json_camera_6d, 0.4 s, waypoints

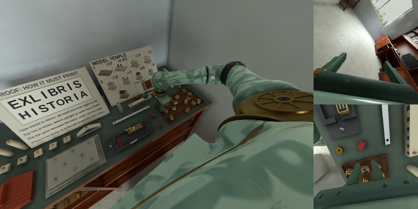R 20 18 648, 1 63 77, -53 -65 54, 32. L -239 771 349, 29 88 -39, -66 -11 -75, 110. Base. Head -38 51. Camera 1382, 0 -63 -78
{"right": {"position": [0.020, 0.018, 0.648], "rotation": [-0.847, 0.414, -0.334, -0.532, -0.652, 0.540], "gripper": 0.032}, "left": {"position": [-0.239, 0.771, 0.349], "rotation": [0.698, -0.468, -0.542, -0.656, -0.114, -0.746], "gripper": 0.110}, "base": [0.000, 0.000, 0.000], "head": [-0.663, 0.893]}

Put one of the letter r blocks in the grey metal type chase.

{"right": {"position": [0.058, -0.005, 0.667], "rotation": [-0.990, -0.102, 0.092, 0.138, -0.764, 0.630], "gripper": 0.032}, "left": {"position": [-0.239, 0.771, 0.349], "rotation": [0.698, -0.468, -0.542, -0.656, -0.114, -0.746], "gripper": 0.110}, "base": [0.000, 0.000, 0.000], "head": [-0.662, 0.893]}
